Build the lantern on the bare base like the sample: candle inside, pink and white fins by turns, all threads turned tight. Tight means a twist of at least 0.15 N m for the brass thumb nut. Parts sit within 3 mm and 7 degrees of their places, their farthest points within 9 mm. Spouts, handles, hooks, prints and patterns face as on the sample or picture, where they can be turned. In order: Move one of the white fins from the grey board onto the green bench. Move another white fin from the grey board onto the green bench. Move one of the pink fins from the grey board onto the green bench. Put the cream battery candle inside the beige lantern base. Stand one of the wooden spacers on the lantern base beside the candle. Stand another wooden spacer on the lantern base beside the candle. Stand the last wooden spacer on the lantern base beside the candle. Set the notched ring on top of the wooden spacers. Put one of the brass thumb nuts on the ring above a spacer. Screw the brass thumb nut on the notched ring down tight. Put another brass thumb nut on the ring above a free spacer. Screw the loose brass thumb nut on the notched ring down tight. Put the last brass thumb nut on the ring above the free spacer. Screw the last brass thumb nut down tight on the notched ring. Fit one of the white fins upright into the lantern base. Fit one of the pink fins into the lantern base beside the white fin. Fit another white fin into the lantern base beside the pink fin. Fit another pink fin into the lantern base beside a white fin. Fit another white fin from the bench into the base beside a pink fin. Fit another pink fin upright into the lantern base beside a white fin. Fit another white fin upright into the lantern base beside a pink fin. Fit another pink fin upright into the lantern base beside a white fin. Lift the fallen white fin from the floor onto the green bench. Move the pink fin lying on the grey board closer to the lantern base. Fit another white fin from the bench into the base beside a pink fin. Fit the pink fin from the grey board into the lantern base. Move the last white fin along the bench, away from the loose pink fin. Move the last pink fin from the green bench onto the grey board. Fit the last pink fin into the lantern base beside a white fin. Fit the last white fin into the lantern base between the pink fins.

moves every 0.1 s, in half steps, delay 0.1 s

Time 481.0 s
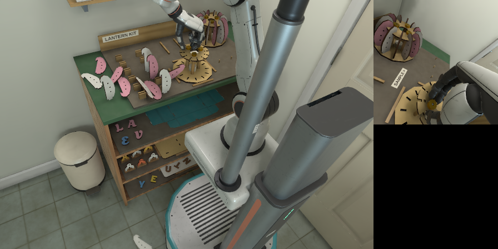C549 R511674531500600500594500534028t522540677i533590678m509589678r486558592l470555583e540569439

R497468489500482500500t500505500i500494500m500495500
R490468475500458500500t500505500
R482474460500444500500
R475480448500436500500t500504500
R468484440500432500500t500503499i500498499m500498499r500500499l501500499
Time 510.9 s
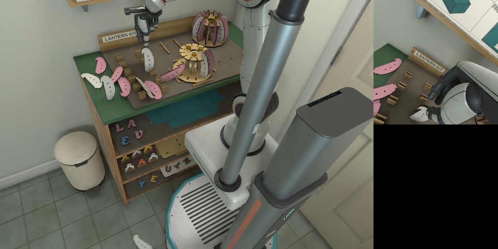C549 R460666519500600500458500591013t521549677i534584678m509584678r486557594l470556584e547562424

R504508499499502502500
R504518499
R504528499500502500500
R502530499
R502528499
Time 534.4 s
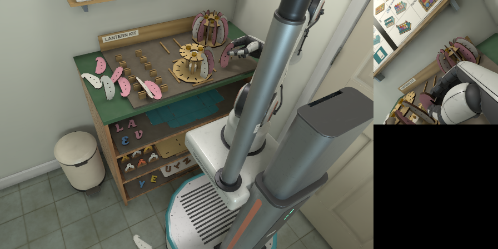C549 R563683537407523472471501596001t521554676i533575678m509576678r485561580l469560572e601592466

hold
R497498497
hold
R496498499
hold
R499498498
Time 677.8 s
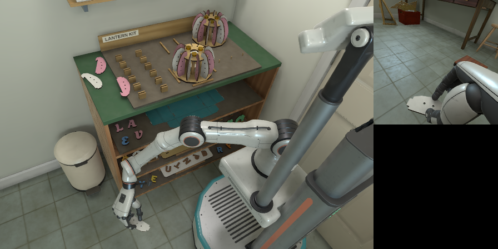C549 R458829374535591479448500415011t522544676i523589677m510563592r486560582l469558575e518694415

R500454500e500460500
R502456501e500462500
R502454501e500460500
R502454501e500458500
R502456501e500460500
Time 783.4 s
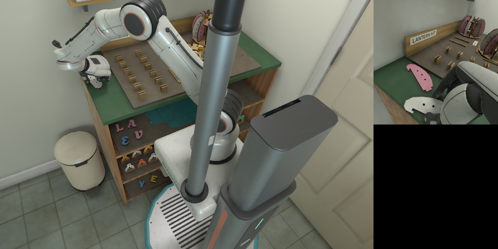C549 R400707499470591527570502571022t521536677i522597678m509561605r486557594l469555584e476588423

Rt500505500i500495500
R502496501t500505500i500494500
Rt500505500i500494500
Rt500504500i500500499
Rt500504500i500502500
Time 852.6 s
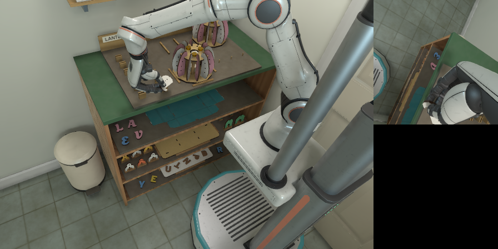C549 R485679462565571527426568498000t521555676i534575678m509577678r486560579l469559572e561571425

R560466552477552516500
R564466553477552516500
R567468556477552516500
R569468559476552518500
R570468561476550518500
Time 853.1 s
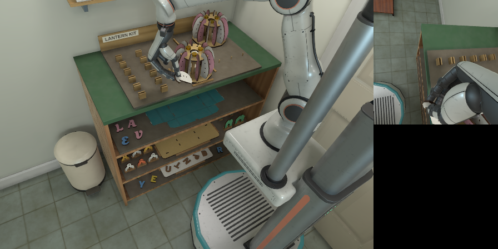C549 R500671474553582479421557522000t521555676i534575678m509577678r486560579l469559572e577566432

R574470562476550518500
R577470565476550520500
R579470568475546522500
R580472570478542525500
R577476572482536526500
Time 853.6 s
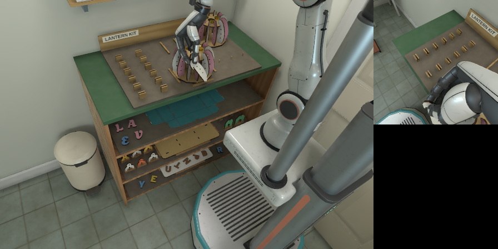C549 R518663490518580442425549545000t521555676i534575678m509577678r486560579l469559572e590563435

R574478571490524520500
R569478573500510515500
R560480573515490506500
R553482571525476499500
R539486567533464495500
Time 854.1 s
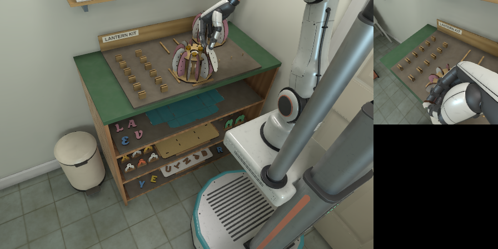C549 R535658511499581441423537552000t521555676i534575678m509577678r486560579l469559572e595565441

R527492568537454494500
R513498570537450496500
R502504575531454500500
R493508585519464507500
R485510589504478514500
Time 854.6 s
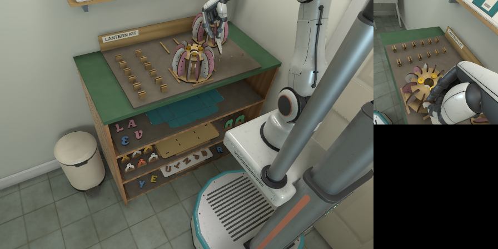C549 R540658532518594471407525527000t521555676i534575678m509577678r486560579l469559572e592570453

R480514584488496520500
R477518575475508522500
R473520565468514526500
R473520553463516529500
R475520539463518529500
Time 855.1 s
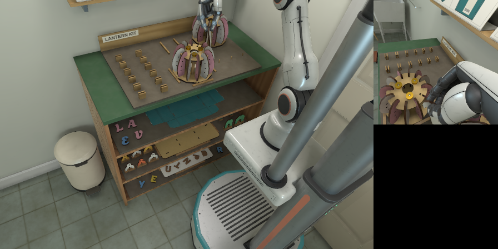C549 R533662553499589455404511524000t521555676i534575678m509577678r486560579l469559572e590594480

R474520518468516524500
R476516495476510518500
R482510476489506509500
R489506472
R495498482
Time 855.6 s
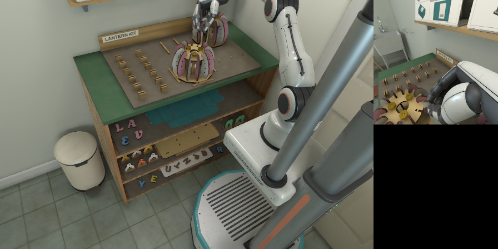C549 R526666553482576438405502531000t521555676i534575678m509577678r486560579l469559572e591601485

R500500494500500500500
hold
R501498498
hold
hold
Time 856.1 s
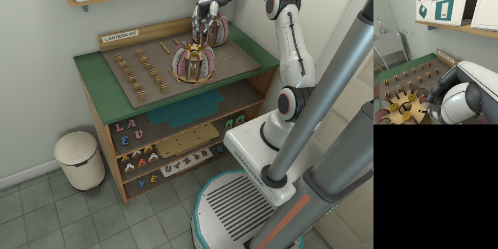C549 R526666552481576438405502531000t521555676i534575678m509577678r486560579l469559572e591600485

R499498498
hold
R499498496
hold
hold
R502498494
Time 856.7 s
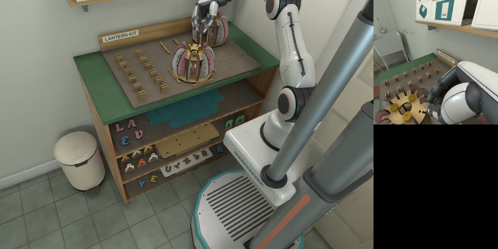C549 R525666551481576438405502531000t521555676i534575678m509577678r486560579l469559572e590600485

R500500492499502502500t504532487i496483493m499486493r500501500
R499500489t504534485i496482492m499485492
R499500489t504535485i495481492m499484492
hold
hold
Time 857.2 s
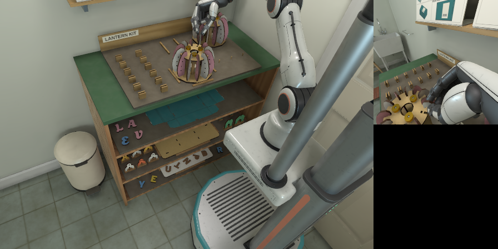C549 R525666550480576438405502532000t521555676i534575678m509577678r486561579l469559572e591598484

hold
R502500494
R500502492
R499504489499502502500
R498506491
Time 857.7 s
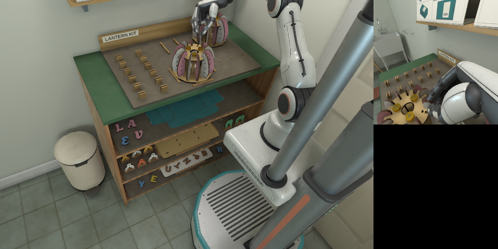C549 R525667549480576438405501532000t521555676i533575678m509577678r486561579l469559572e591597483

R500506492
R500508492
R498508491
R498510491
R498512491
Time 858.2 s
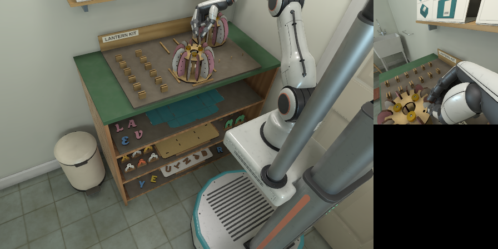C549 R524669547479575438406501533000t521555676i533575678m509577677r486561579l469559572e591596482

R498512491
R498514491
R499512489
R499512489
R500512494
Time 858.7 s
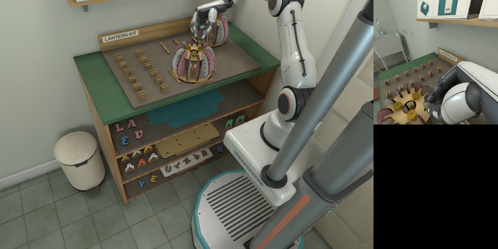C549 R524672546479575438406501533000t521555676i533575678m509577677r486561579l469559572e591595482

R501512496
R501514496
R501514496
R501514498
R501514498
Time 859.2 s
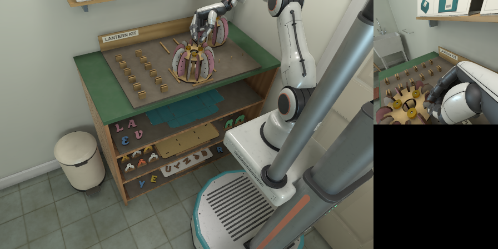C549 R524674545479575438406501533000t521555676i533575678m509577678r486561579l469559572e590596482

R501514498
R501512496
R501510496
hold
hold
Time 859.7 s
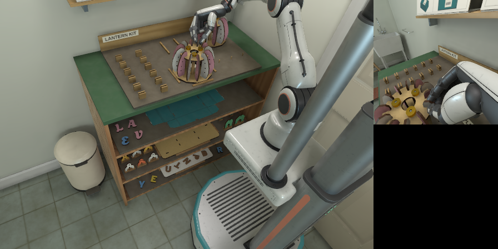C549 R524676545479575438406500533000t521555676i533575678m509577677r486561579l469559572e590597483

R501510496
R501514496
R501516496
R501518496
hold
Rt504536484i496482492m498483491
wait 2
R501510496
R501506496
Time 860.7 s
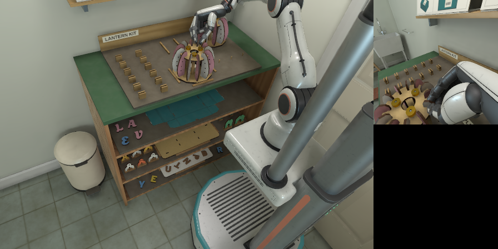C549 R524676545479575438406500533000t522555676i532575678m508577677r486561579l469559572e590597483

R501502496
R501500498t503527489i498486494m500487494
Rt501509497i499495498m500495498
Rt500499500i500501500m500501500
Rt500499500i499501500m499501500
Rt500499500i500502500m499502500
